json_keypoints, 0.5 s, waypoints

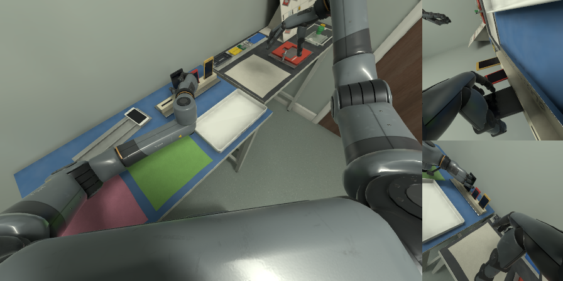R 689 -369 194, 1 1 -100, 55 83 2, 96, tips 17 -13 122, 29 106 123, 6 107 125, -18 107 121. L 674 52 90, 76 56 -32, -62 77 -14, 45, tips 17 -4 124, 27 -88 125, 6 -44 67, -13 -42 59. Base. Camera 117 -9 542, 50 -7 -86, -13 -99 0
{"right": {"points": [688.2, -371.2, 314.3, 657.2, -417.7, 193.3, 721.5, -321.2, 195.4], "thumb": [16.9, -12.6, 122.0], "index": [29.1, 106.0, 123.5], "middle": [5.6, 106.9, 124.6], "ring": [-18.0, 106.8, 121.1]}, "left": {"points": [582.7, -15.4, 129.2, 653.9, 76.8, 85.8, 694.7, 26.7, 95.1], "thumb": [16.7, -4.4, 123.7], "index": [27.3, -88.1, 125.0], "middle": [5.6, -44.3, 66.6], "ring": [-13.4, -41.8, 59.5]}, "base": [0.0, 0.0, 0.000]}

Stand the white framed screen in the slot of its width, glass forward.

{"right": {"points": [688.2, -371.3, 314.3, 657.2, -417.9, 193.3, 721.6, -321.4, 195.3], "thumb": [16.8, -12.6, 122.0]}, "left": {"points": [565.4, -28.6, 136.3, 636.8, 63.5, 92.9, 677.3, 13.6, 102.2], "thumb": [16.5, -4.6, 123.6], "index": [27.9, -88.7, 125.0], "middle": [5.6, -43.4, 75.0], "ring": [-13.4, -40.2, 65.5]}}
